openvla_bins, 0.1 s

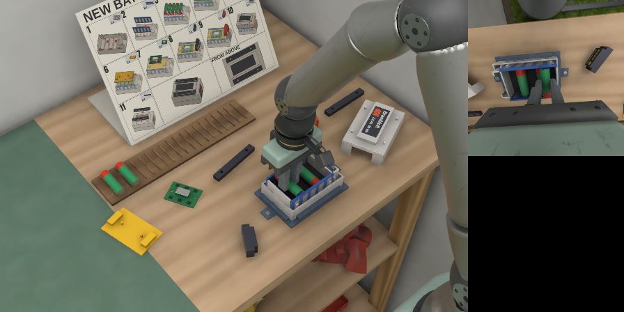R 106 47 1285, 0 66 75, -77 48 -42, 17. Base. Camera 1065, 0 -66 -75

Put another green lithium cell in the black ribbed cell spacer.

128 128 128 128 128 128 30 128 128 128
